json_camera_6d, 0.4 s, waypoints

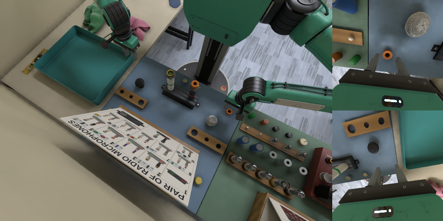R -170 -267 721, 3 33 94, -84 -50 21, 42. L 322 -6 731, 4 33 94, -84 -50 21, 50. Base. Camera 745, -4 -33 -94
{"right": {"position": [-0.170, -0.267, 0.721], "rotation": [-0.540, 0.798, -0.266, -0.841, -0.500, 0.206], "gripper": 0.042}, "left": {"position": [0.322, -0.006, 0.731], "rotation": [-0.539, 0.800, -0.263, -0.841, -0.497, 0.212], "gripper": 0.050}, "base": [0.000, 0.000, 0.000]}

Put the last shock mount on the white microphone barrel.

{"right": {"position": [-0.169, -0.267, 0.721], "rotation": [-0.540, 0.798, -0.266, -0.841, -0.500, 0.206], "gripper": 0.042}, "left": {"position": [0.323, 0.000, 0.749], "rotation": [-0.539, 0.801, -0.262, -0.842, -0.497, 0.212], "gripper": 0.047}, "base": [0.000, 0.000, 0.000]}
